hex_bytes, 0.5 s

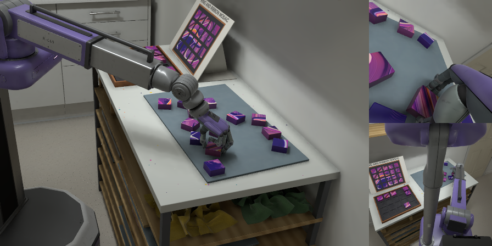R 144 796 1232, 0 100 0, 97 0 -25, 47, tips 15 12 122, 24 74 123, 6 75 123, -8 31 78, -18 32 70. Base. Camera 827, 3 50 87, 100 -5 0

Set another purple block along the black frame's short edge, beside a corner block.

7F7809783800800800ADA81A8F87BE7F27677DB7F377B7D78027EC7AD8157E179F800800800
